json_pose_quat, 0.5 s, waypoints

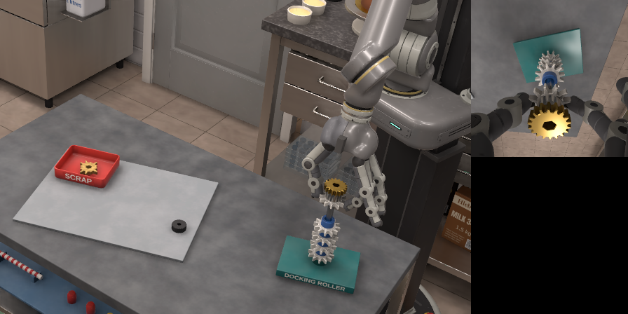R 518 226 203, 16 6 -98, -38 92 0, 46, tips 0 -36 175, 30 95 176, 0 34 178, -30 104 173. Camera 1533 1015 1154, -56 -60 -57, -78 62 10
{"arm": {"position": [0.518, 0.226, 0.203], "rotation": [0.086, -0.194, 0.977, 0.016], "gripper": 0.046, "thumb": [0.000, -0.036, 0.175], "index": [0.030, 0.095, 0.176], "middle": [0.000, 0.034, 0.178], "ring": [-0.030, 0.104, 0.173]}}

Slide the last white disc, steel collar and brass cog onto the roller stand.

{"arm": {"position": [0.518, 0.226, 0.191], "gripper": 0.031, "thumb": [0.000, -0.022, 0.172], "middle": [0.000, 0.012, 0.172], "ring": [-0.030, 0.108, 0.170]}}
